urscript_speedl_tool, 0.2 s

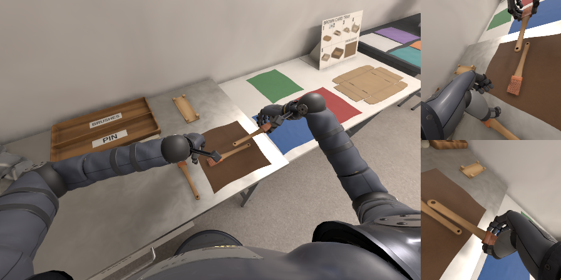R 228 525 441, 0 100 0, -52 0 86, 31, tips 15 23 125, 21 69 126, 4 70 125, -12 69 122, -28 66 109. L -46 542 319, 1 100 0, -25 0 -97, 48, tips 15 -15 125, 21 -78 125, 4 -78 125, -13 -79 122, -27 -81 109. Base. Head -9 54. Camera 1470, 0 81 58, 100 0 0

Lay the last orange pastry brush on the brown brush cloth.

speedl(in_tool([0.092, 0.007, 0.020, 0.00, 0.00, 0.00]), a=5) # right
rq_move(212) # right
set_thumb([0.000, 0.000, 0.000]) # right
set_index([0.000, 0.000, 0.000]) # right
set_middle([0.000, 0.000, 0.000]) # right
set_ring([0.000, 0.000, 0.000]) # right
set_little([0.000, 0.000, 0.000]) # right
speedl(in_tool([-0.066, 0.029, -0.002, 0.00, 0.00, 0.63]), a=5) # left
rq_move(128) # left
set_thumb([0.000, 0.000, 0.000]) # left
set_index([0.000, 0.000, 0.000]) # left
set_middle([0.000, 0.000, 0.000]) # left
set_ring([0.000, 0.000, 0.000]) # left
set_little([0.000, 0.000, 0.000]) # left
set_base([0.000, 0.000, 0.00])
set_head([0.00, 0.00])
